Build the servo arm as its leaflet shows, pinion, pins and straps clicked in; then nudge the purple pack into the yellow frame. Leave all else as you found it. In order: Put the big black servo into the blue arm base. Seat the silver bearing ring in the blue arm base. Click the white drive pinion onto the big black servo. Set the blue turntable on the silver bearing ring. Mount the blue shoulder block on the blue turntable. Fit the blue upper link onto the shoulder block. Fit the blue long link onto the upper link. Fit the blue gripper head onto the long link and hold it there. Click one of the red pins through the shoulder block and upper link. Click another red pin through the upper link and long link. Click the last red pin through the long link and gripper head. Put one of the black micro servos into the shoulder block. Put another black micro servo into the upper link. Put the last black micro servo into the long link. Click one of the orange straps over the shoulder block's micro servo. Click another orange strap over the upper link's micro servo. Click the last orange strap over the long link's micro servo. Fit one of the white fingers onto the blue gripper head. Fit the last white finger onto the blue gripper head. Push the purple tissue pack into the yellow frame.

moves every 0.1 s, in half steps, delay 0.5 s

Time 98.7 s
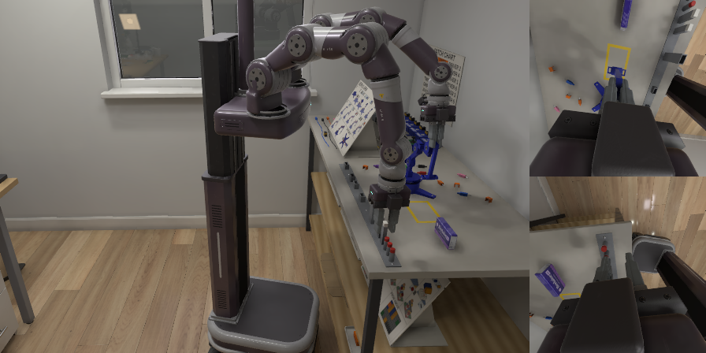C525 R586654494499600501400499493029e564535511 L639618565501598479400501498009e586526608

hold
R500518500
R500536500
R498536500
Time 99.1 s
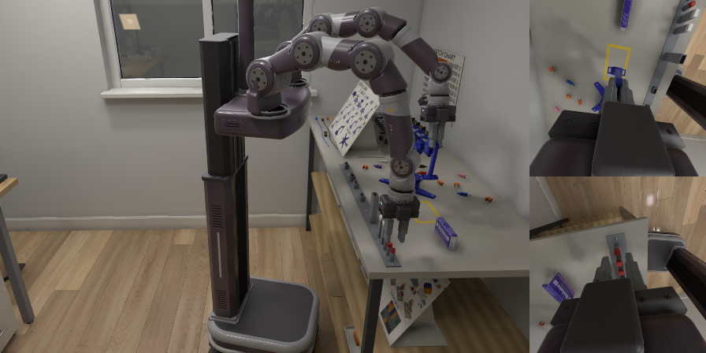C525 R590660495499600501400499498029e566540512 L639618565501598479400501498009e586526608

R498528500
R498516502
hold
hold
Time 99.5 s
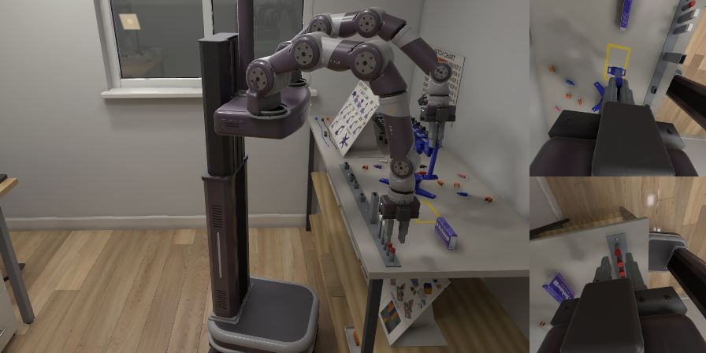C525 R590662495500600501400500498029e566541511 L639618565501598479400501498009e586526608

hold
R498498502498500500472
hold
hold
